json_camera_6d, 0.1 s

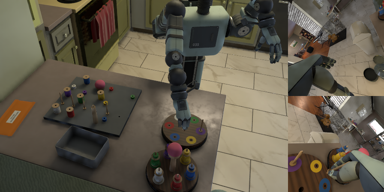R 163 121 1102, 5 78 63, 13 62 -78, 0, tips 13 33 105, 13 48 105, 6 37 61, -8 34 54. L 511 -174 1161, -1 75 66, -38 -61 70, 81, tips 13 10 103, 18 -89 104, 3 -89 105, -11 -90 102. Base. Camera 910, 0 -75 -66
{"right": {"position": [0.163, 0.121, 1.102], "rotation": [0.990, -0.125, 0.069, 0.132, 0.616, -0.777], "gripper": 0.000, "thumb": [0.013, 0.033, 0.105], "index": [0.013, 0.048, 0.105], "middle": [0.006, 0.037, 0.061], "ring": [-0.008, 0.034, 0.054]}, "left": {"position": [0.511, -0.174, 1.161], "rotation": [-0.925, 0.245, -0.292, -0.381, -0.609, 0.696], "gripper": 0.081, "thumb": [0.013, 0.010, 0.103], "index": [0.018, -0.089, 0.104], "middle": [0.003, -0.089, 0.105], "ring": [-0.011, -0.090, 0.102]}, "base": [0.000, 0.000, 0.000]}

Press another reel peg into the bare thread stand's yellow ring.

{"right": {"position": [0.187, 0.139, 1.103], "rotation": [0.986, -0.141, 0.089, 0.158, 0.607, -0.779], "gripper": 0.000, "thumb": [0.012, 0.034, 0.104], "index": [0.013, 0.046, 0.105], "middle": [0.005, 0.037, 0.061], "ring": [-0.008, 0.034, 0.054]}, "left": {"position": [0.511, -0.174, 1.161], "rotation": [-0.925, 0.246, -0.291, -0.381, -0.609, 0.696], "gripper": 0.081, "thumb": [0.013, 0.010, 0.103], "index": [0.018, -0.089, 0.104], "middle": [0.003, -0.089, 0.105], "ring": [-0.011, -0.090, 0.102]}, "base": [0.000, 0.000, 0.000]}
